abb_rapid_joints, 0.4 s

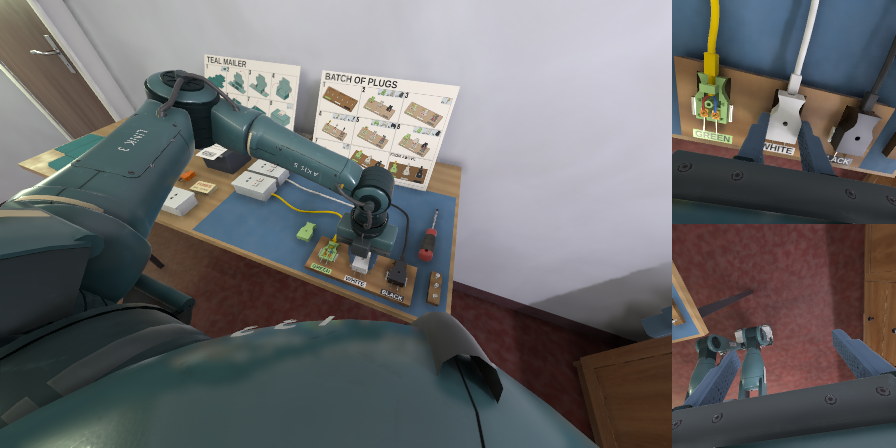R joints -6 111 11 126 110 -82 37, 329 -350 201, 0 0 -100, 0 -100 0, 110. L joints 94 29 -111 112 -94 71 -96, 382 83 36, 0 0 -100, 1 -100 0, 34. Torso joints 356. Base. Head 23 49. Camera 101 30 481, 61 26 -75, 39 -92 0
T_ROB_R: MoveAbsJ [-5.6,111.0,11.5,125.7,110.2,-82.2,37.5], vmax, fine, tool0;
T_ROB_R: g_MoveTo 110.0;
T_ROB_L: MoveAbsJ [94.1,28.9,-111.1,112.1,-93.8,71.0,-96.4], vmax, fine, tool0;
T_ROB_L: g_MoveTo 34.5;
Set_torso [355.6];
Set_base [0.0,0.0,0.0];
Set_head [22.9,48.6];

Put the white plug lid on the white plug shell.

T_ROB_L: MoveAbsJ [93.8,28.8,-111.3,112.1,-94.2,70.8,-96.7], vmax, fine, tool0;
T_ROB_L: g_MoveTo 49.7;
Set_head [22.8,48.6];
